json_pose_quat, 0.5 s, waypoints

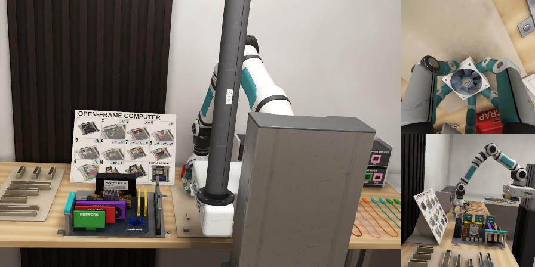R 580 127 30, -2 0 -100, 100 0 -2, 53, tips 0 -39 146, 34 -11 146, 13 30 144, -12 30 144, -35 -11 146. Base. Camera -950 377 805, 93 -15 -33, -12 -99 9
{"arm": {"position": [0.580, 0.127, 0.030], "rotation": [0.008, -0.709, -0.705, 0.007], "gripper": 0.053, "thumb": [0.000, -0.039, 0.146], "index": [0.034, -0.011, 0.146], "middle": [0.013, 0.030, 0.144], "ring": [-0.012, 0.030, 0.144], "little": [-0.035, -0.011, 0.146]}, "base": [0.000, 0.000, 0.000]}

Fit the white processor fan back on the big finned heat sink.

{"arm": {"position": [0.580, 0.127, 0.052], "rotation": [0.008, -0.708, -0.706, 0.012], "gripper": 0.038, "thumb": [0.000, -0.007, 0.131], "index": [-0.004, 0.002, 0.122], "middle": [0.016, -0.006, 0.129], "ring": [-0.016, -0.007, 0.129], "little": [0.004, 0.002, 0.122]}}
